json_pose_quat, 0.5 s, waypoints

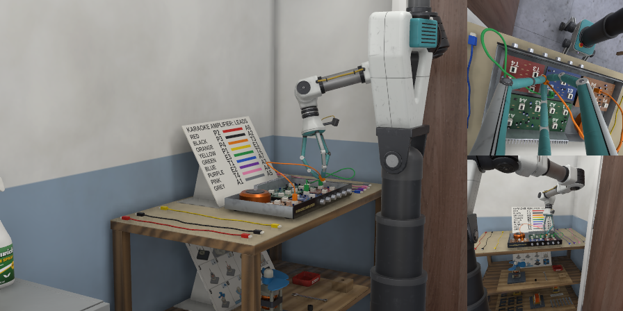R 449 -447 931, -29 14 -95, 24 97 7, 6, tips 0 -6 198, 10 5 199, -12 3 199. Base. Camera -606 1649 1345, 55 -82 -15, -83 -56 0
{"arm": {"position": [0.449, -0.447, 0.931], "rotation": [0.153, -0.111, -0.980, -0.055], "gripper": 0.006, "thumb": [0.000, -0.006, 0.198], "index": [0.010, 0.005, 0.199], "middle": [-0.012, 0.003, 0.199]}, "base": [0.000, 0.000, 0.000]}

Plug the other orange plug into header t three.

{"arm": {"position": [0.444, -0.465, 0.924], "rotation": [0.024, 0.040, -0.975, -0.218], "gripper": 0.000, "thumb": [0.000, 0.004, 0.194], "index": [-0.009, -0.005, 0.191], "middle": [0.008, -0.005, 0.192]}}
